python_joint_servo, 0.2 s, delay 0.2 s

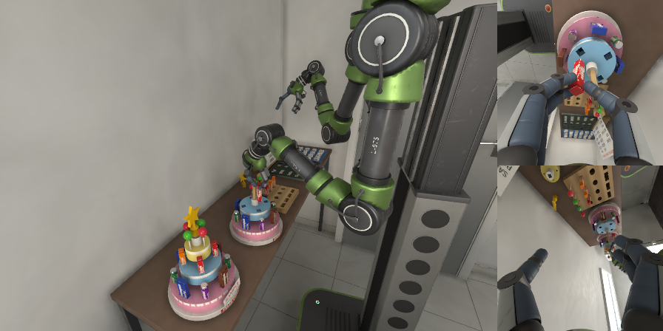R joints 57 16 130 -132 107 19, 409 -439 1262, 31 53 -79, -87 50 0, 100, tips 0 -59 146, 12 58 147, -12 58 147. L joints -27 -7 126 -4 -77 -156, 423 26 1063, -3 -21 -98, 99 -11 0, 9, tips 0 13 145, 12 -13 146, -12 -13 147. Torso joints 785. Base. Camera 172 773 1514, 32 -85 -42, -94 -34 -5
right.servo_j([0.991, 0.272, 2.276, -2.301, 1.874, 0.333])
right.gripper.move(0.100)
right.move_thumb(0.000, -0.059, 0.146)
right.move_index(0.012, 0.058, 0.147)
right.move_middle(-0.012, 0.058, 0.147)
left.servo_j([-0.464, -0.125, 2.196, -0.070, -1.349, -2.722])
left.gripper.move(0.009)
left.move_thumb(0.000, 0.013, 0.145)
left.move_index(0.012, -0.013, 0.146)
left.move_middle(-0.012, -0.013, 0.147)
torso.move(0.785)
base.move(0.000, 0.000, 0.000)

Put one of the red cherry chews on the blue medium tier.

right.servo_j([0.991, 0.272, 2.277, -2.301, 1.874, 0.333])
right.move_thumb(0.000, -0.060, 0.146)
left.servo_j([-0.438, -0.149, 2.128, -0.034, -1.258, -2.779])
left.gripper.move(0.000)
left.move_thumb(0.000, 0.004, 0.141)
left.move_index(0.012, -0.007, 0.144)
left.move_middle(-0.012, -0.005, 0.144)
